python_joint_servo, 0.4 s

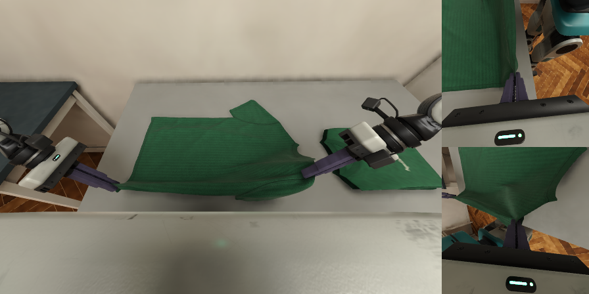R joints -1 66 5 126 104 -92 39, 294 -245 961, -11 56 -82, -6 -83 -55, 3. L joints 92 95 -112 115 -66 72 -75, 277 335 900, -15 -50 -85, -98 -2 18, 4. Torso joints 397. Base. Head 0 58. Camera 139 0 1351, 53 0 -85, 0 -100 0
right.servo_j([-0.021, 1.157, 0.080, 2.191, 1.820, -1.610, 0.675])
right.gripper.move(0.003)
left.servo_j([1.607, 1.656, -1.946, 2.012, -1.145, 1.262, -1.300])
left.gripper.move(0.004)
torso.move(0.397)
base.move(0.000, 0.000, 0.000)
head.move(0.000, 1.014)

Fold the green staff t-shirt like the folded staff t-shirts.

right.servo_j([0.246, 1.065, -0.210, 1.999, 1.771, -1.684, 0.663])
right.gripper.move(0.000)
left.servo_j([1.585, 1.517, -1.955, 1.871, -1.076, 1.306, -1.291])
left.gripper.move(0.002)
